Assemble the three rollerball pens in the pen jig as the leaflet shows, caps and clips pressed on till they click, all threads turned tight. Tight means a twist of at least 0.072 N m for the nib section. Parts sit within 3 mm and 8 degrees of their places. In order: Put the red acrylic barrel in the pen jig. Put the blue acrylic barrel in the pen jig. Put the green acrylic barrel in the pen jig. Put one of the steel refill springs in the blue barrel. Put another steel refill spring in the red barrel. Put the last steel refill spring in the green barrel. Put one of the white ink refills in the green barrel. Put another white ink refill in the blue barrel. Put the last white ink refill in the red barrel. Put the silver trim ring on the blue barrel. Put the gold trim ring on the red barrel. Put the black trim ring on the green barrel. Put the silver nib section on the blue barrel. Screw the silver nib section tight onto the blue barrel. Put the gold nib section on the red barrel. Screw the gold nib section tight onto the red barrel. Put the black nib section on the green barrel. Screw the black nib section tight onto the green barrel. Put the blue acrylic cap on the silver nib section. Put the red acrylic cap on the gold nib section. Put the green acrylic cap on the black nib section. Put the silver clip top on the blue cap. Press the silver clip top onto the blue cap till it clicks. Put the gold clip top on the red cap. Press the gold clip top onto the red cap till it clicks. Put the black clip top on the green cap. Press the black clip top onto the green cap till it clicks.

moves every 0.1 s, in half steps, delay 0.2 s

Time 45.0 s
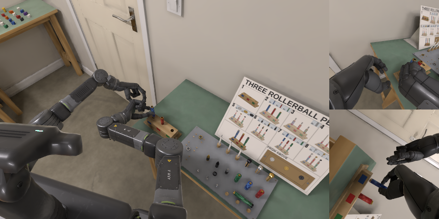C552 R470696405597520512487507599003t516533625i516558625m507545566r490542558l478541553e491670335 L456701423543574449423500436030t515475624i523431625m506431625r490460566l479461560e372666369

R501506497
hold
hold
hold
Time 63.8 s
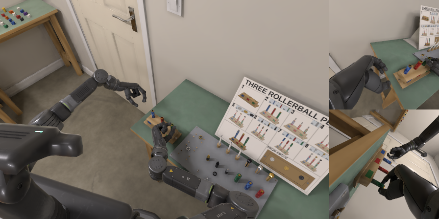C552 R493698384568514572427500568004t516532625i516559626m507544566r490541559l479541553e545683292 L456701423543575449423500436030t515475624i523431625m506431625r490460566l479461560e373666369

R483490478500496500500t500497500i500503500
R476486473500492500500t500495500i500507500m500500502r500500502l500499502
R480484475500494500500i499506500m500498504r500500503e507494500
R489488484500496500500t499498500m500499504r500500504e505494504
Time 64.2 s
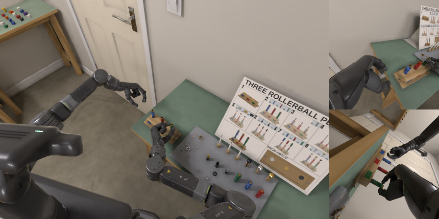C552 R492697382569514571428500569008t516530625i516562626m507544567r490541559l479541553e544684293 L456701423543575449423500436030t515475624i523431625m506431625r490460566l479461560e373666369

R495492493m500499504l500500502
Rr500500502
Rm499500502r500500502l500500502
Rm499501502l500500502
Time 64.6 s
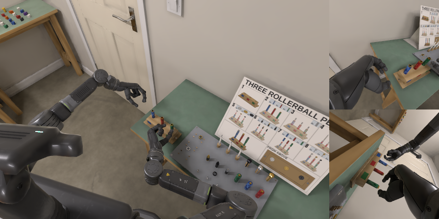C552 R489695379566514573426500567013t515526625i515567626m507543571r490541563l478540556e544684293 L456701423543574449423500436030t515475624i523431625m506431625r490460566l479461560e373666369

Rt500499500i500502500
Rt500491501i499511501
Rt500477502i499524501
Rt501470500i500531499r500499501
Rt500470497i501523498l501499501
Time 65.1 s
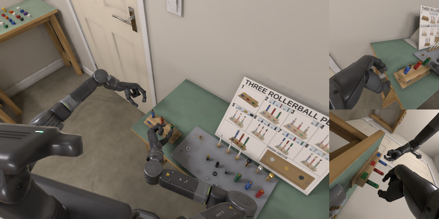C552 R489695379566514573426500567017t515525625i515571626m506543574r490541565l478540558e544684293 L456701423543575449423500436030t515475624i523431625m506431625r490460566l479461560e372666369

Ri501515496
hold
Rt500497499i500504499
hold
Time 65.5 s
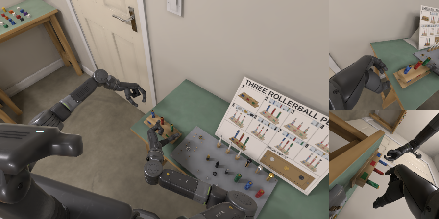C552 R489695379566514573426500567067t515491624i515602625m506544574r490540566l479539559e544684293 L456701423543575449423500436030t515475624i523431625m506431625r490460566l479461560e372666369

hold
hold
R504498492498502504500t500510502i500495502
R510498486494504509500t500516502i500489502
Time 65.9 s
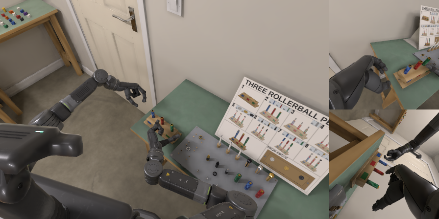C552 R489695379566514573426500567071t515488623i515605624m506544574r490540566l479539559e544684293 L456701423543575449423500436030t515475624i523431625m506431625r490460566l479461560e372666369

R517500476487510516500t500515499i500484500
R523500470481512522500t500510495i500488497
R527500465479516526500t500508489i500490490
R530500462478516527500t501511484i501489483
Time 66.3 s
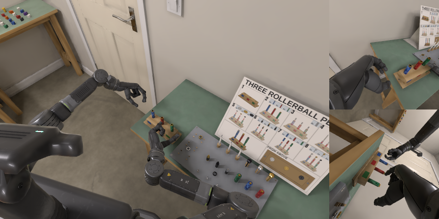C552 R491696377568521571428499569051t515502625i515594626m506544574r490540566l479539559e545683291 L456701423543575449423500436030t515475624i523431625m506431625r490460566l479461560e372666369

R530502462476518529500t501510487i501489486
R530502462476516529500t501512492i501490492
R530502462478516532500t501510497i501490498
R532502461481516532500t501511499i501488500
